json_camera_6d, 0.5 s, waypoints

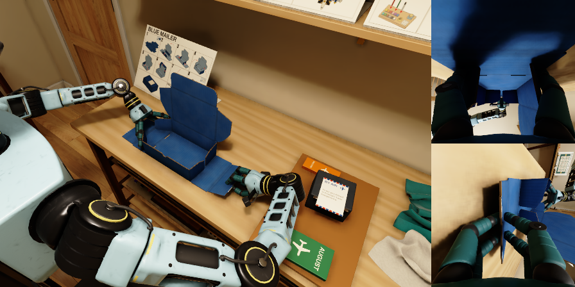R 59 128 872, -69 1 72, -43 -81 -39, 0, tips 19 -7 131, 19 8 131, -19 7 131, -19 -7 131. L -238 -38 1025, 56 79 23, 59 -58 56, 112, tips 20 62 133, 19 -68 130, -19 -89 118, -19 90 116. Base. Camera 743, 2 -69 -72
{"right": {"position": [0.059, 0.128, 0.872], "rotation": [-0.583, 0.582, -0.566, -0.429, -0.813, -0.394], "gripper": 0.000, "thumb": [0.019, -0.007, 0.131], "index": [0.019, 0.008, 0.131], "middle": [-0.019, 0.007, 0.131], "ring": [-0.019, -0.007, 0.131]}, "left": {"position": [-0.238, -0.038, 1.025], "rotation": [-0.578, 0.179, 0.796, 0.591, -0.581, 0.560], "gripper": 0.112, "thumb": [0.020, 0.062, 0.133], "index": [0.019, -0.068, 0.130], "middle": [-0.019, -0.089, 0.118], "ring": [-0.019, 0.090, 0.116]}, "base": [0.000, 0.000, 0.000]}

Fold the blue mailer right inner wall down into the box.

{"right": {"position": [0.050, 0.101, 0.855], "rotation": [-0.584, 0.580, -0.568, -0.582, -0.787, -0.204], "gripper": 0.000, "thumb": [0.019, 0.002, 0.127], "index": [0.019, -0.005, 0.125], "middle": [-0.019, -0.004, 0.125], "ring": [-0.019, 0.004, 0.125]}, "left": {"position": [-0.238, -0.031, 1.028], "rotation": [-0.577, 0.182, 0.796, 0.595, -0.574, 0.562], "gripper": 0.098, "thumb": [0.021, 0.055, 0.135], "index": [0.019, -0.066, 0.131], "middle": [-0.019, -0.089, 0.118], "ring": [-0.019, 0.090, 0.116]}, "base": [0.000, 0.000, 0.000]}
